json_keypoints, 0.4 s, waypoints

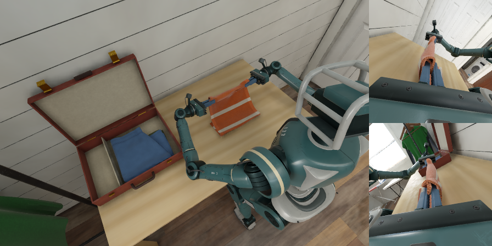R 523 -130 149, 1 99 -11, 96 -4 -27, 6. L 525 106 150, 0 -99 -10, -96 -2 27, 6. Base. Camera -37 514 1006, 51 -20 -84, -49 -87 -9
{"right": {"points": [521.6, -249.5, 161.7, 510.1, -129.7, 152.7, 535.6, -130.7, 145.4]}, "left": {"points": [525.7, 225.1, 161.7, 513.0, 105.4, 153.1, 537.7, 106.1, 146.1]}, "base": [0.0, 0.0, 0.000]}

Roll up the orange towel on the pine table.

{"right": {"points": [518.9, -249.6, 158.7, 509.1, -130.4, 143.2, 532.7, -130.3, 148.1]}, "left": {"points": [524.1, 225.6, 158.6, 512.1, 106.5, 143.7, 536.0, 106.0, 148.6]}, "base": [-0.1, 0.2, 0.000]}
